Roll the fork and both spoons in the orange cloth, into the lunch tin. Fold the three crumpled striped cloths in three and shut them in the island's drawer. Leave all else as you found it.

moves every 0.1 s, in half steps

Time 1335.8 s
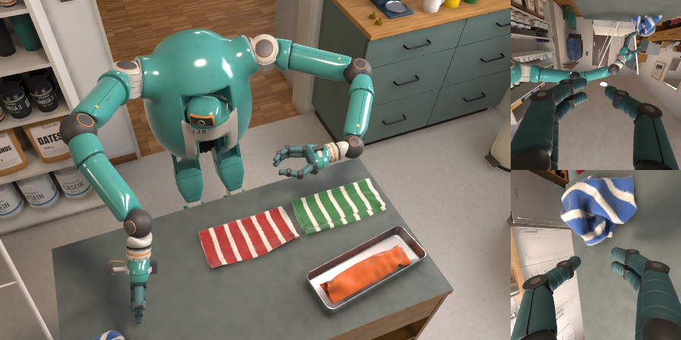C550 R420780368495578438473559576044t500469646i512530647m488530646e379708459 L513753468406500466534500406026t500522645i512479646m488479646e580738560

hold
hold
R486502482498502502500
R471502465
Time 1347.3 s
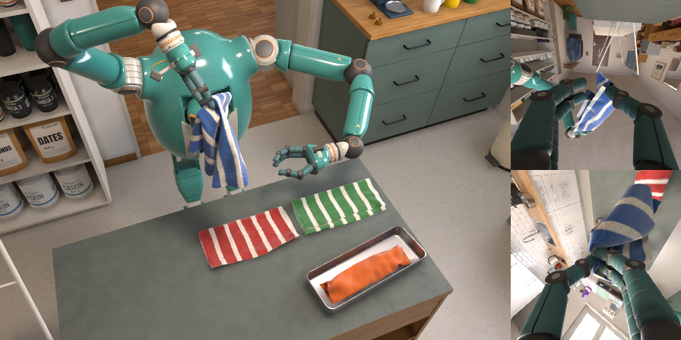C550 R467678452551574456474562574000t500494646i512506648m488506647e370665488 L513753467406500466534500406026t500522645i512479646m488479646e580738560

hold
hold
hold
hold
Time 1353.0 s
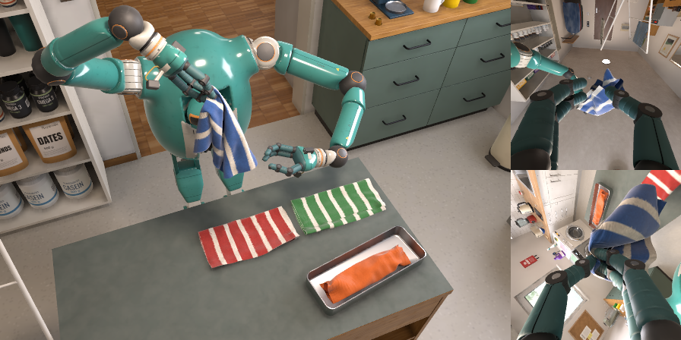C550 R468672453570570487442567547000t500494646i512506648m488506647e367673480 L505752472410471468533500406026t500522645i512479646m488479646e578752561

R500492502498476498500 L485498507495500515500
R500492502498476498500e511504492 L485498507495500515500
R500490500498474498500e515502493 L485500507495500515500
R500490500498474498500 L485498507495500515500
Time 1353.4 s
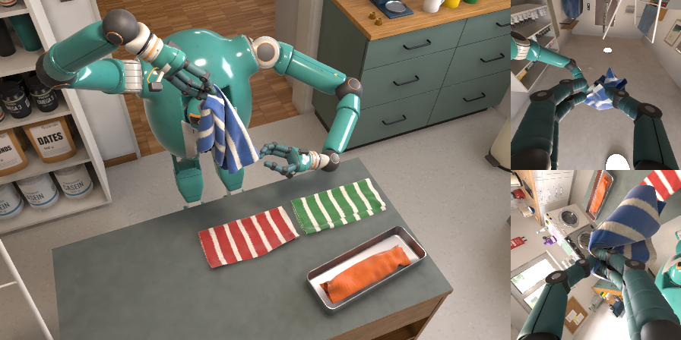C550 R467670454572569499435568534000t500494646i512506648m488506647e370675478 L502751473414460469533500406026t500522645i512479646m488479646e575758561

R502492500497474496500 L487500505495500515500
R502496498498474498500 L485502505497500515500
R500490500498474498500 L485498505494500513500
R500490502498474498500 L485496507494500513500
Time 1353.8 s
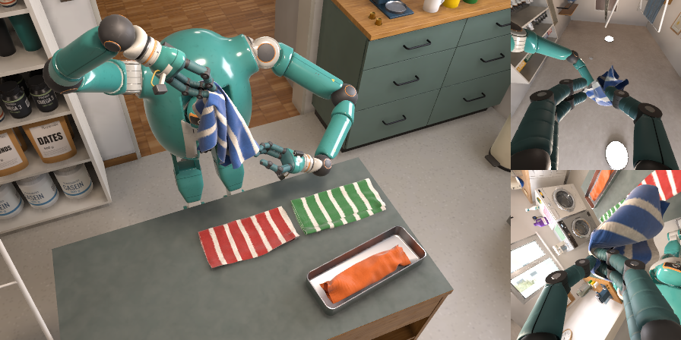C550 R468668454572568514430570517000t500494646i512506648m488506647e376676475 L498750475419448471533500406026t500522645i512479646m488479646e571767560

R500490502498474498500 L485496507495500515500
R502492502498476498500 L485496505495500515500e488524492
R502492500497476496500 L483496505494500513500e486524492
R502492500498474498500 L482496503496500513500e484528493
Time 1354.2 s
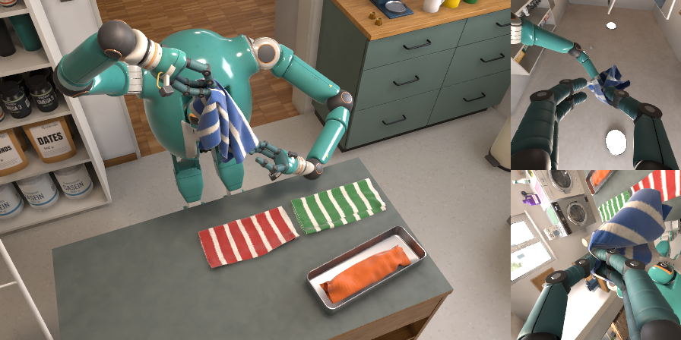C550 R468666454570567524430571505000t500494646i512506648m488506647e381677473 L496749476425440473533500406026t500522645i512479646m488479646e569771559

R501486504498474498500 L483494505494500513500e480526494
R502492502498474498500 L483496505495500515500
R500490502497474496500 L482494503497500515500
R502494498498474498500 L482498503496500513500
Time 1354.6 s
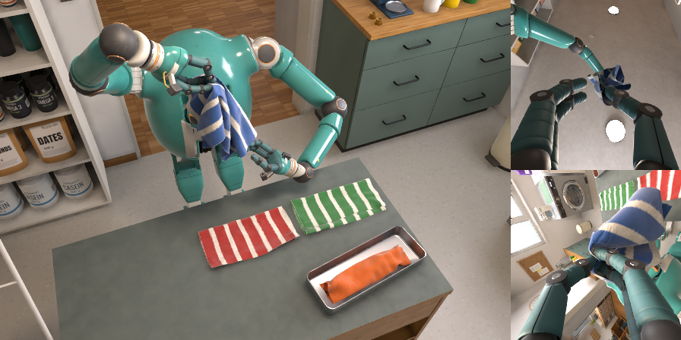C550 R468664455565567537431572489000t500494646i512506648m488506647e391676473 L492748477432431475533501406026t500522645i512479646m488479646e565777558

R502492500498476498500 L482494503494500513500
R504492501498478498500 L484492503494500513500
R500494502498486498500 L490496502
R500496502498494500500
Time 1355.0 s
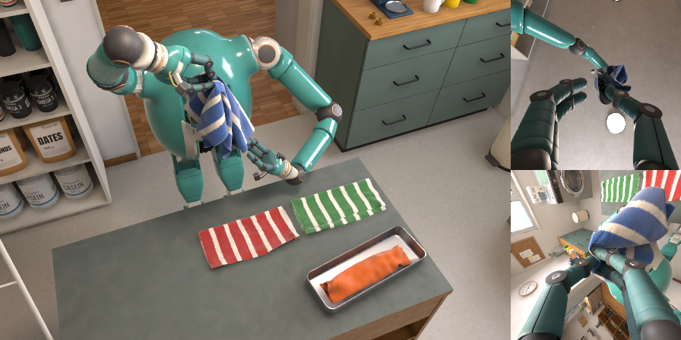C550 R468662456560567544434572479000t500494646i512506648m488506647e404674476 L489747477437426478533500406026t500522645i512479646m488479646e560782556

hold
hold
hold
hold
